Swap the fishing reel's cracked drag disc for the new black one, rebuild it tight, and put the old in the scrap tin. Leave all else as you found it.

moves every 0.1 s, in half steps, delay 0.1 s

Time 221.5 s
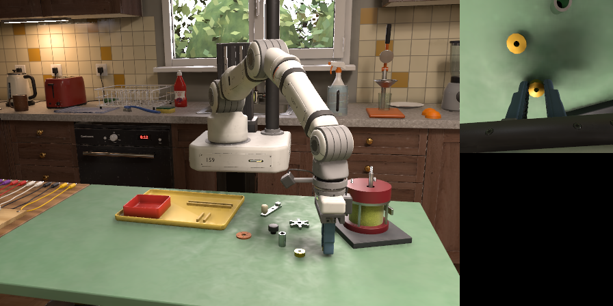C513 R550603464500600500507500600020e525506545

R509400513500412500500
R518384529500384500500
R530388547500376500500
R543404567500374500500
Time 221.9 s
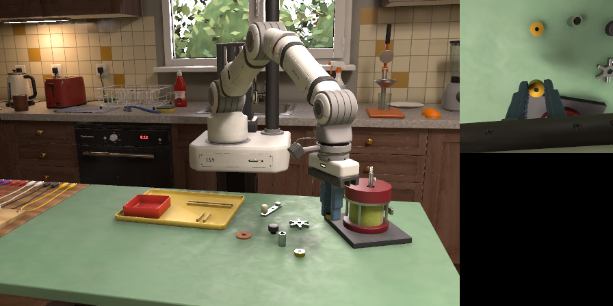C513 R552584468500600500449500586020e525495550

R553422583501374502500
R561450596503376501500
R564474599503380501500
R554498584502400499500
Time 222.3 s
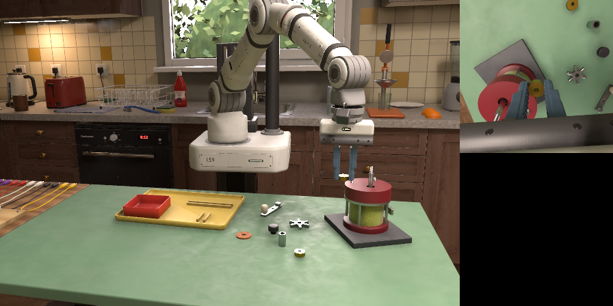C513 R565570488499600500400499505020e529475565

R538510559502426499500
R519512530502458499500
hold
hold
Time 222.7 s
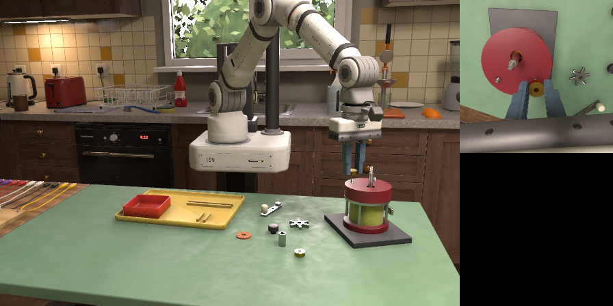C513 R570571496500600500405500470020e531472570

hold
R500500500
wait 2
R500508500
R502516499
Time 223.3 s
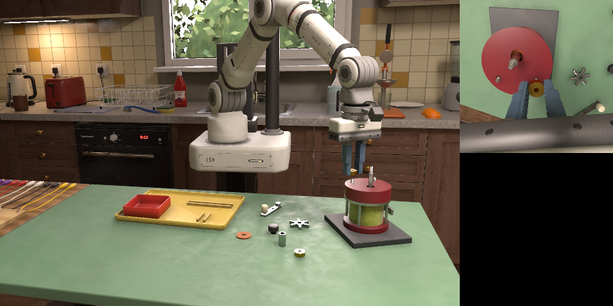C513 R570572496500600500404500470020e531473569

R500520500
R500516500
hold
hold
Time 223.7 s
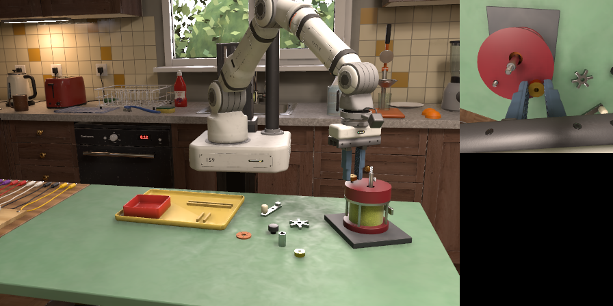C513 R570575496500600500404500471020e532474568

hold
R500498500500546500500
R500498500498594501500
R500500500498618501500
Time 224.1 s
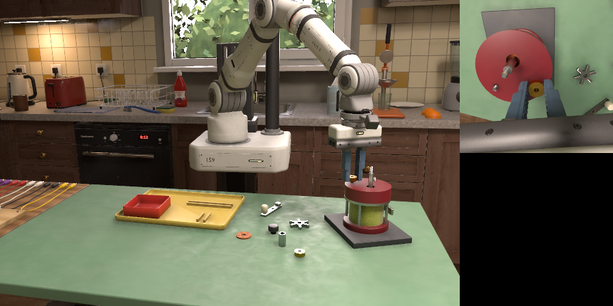C513 R570575496500600500400500501020e532474568

R500500500498620501500
R500500500498620501500
R502498499498620501500
R502498499498620501500
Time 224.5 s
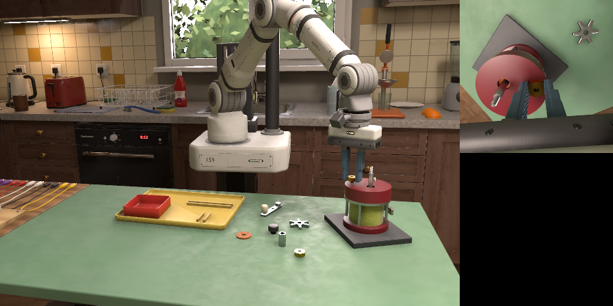C513 R570575496500600500434500575020e532474568

R502500499500620500500
R502498499500620500500
R502498499498622501500
R502498499498622501500
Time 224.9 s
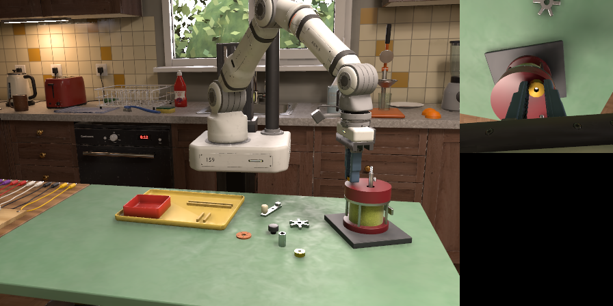C513 R570575496500600500512500599020e532474568

R502498499500620500500
R501498497500620500500
R501498497498620501500
R501498497498620501500
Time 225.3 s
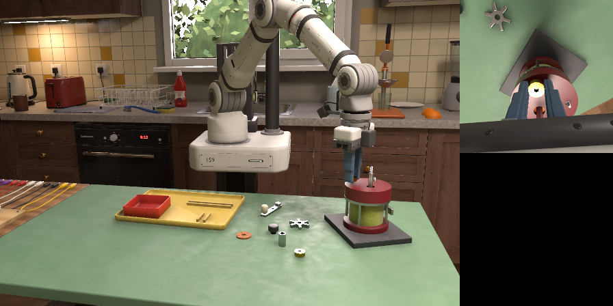C513 R570575496500600500575500566020e532474568

R501498497498620501500
R501498497498622501500
R501498497498622501500
R501498497498620501500
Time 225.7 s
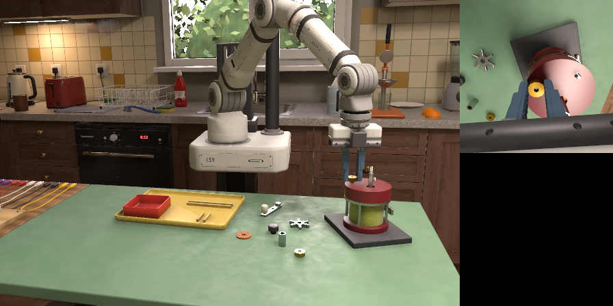C513 R570575496500600501597500477020e532474568

R499498498498620501500
R499498498498620501500
R499498498498620501500
R499498498498620501500
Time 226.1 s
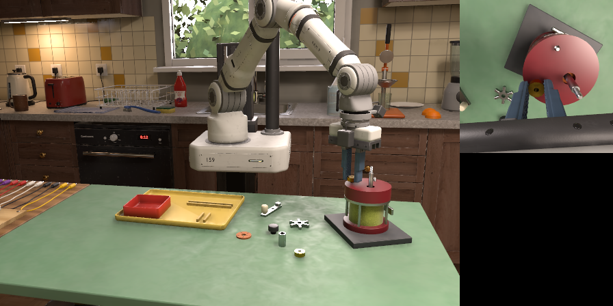C513 R570575496501600500548500412020e532474568

R499498498499620503500
R499498498499622503500
R499498498498622501500
R499498498498620501500
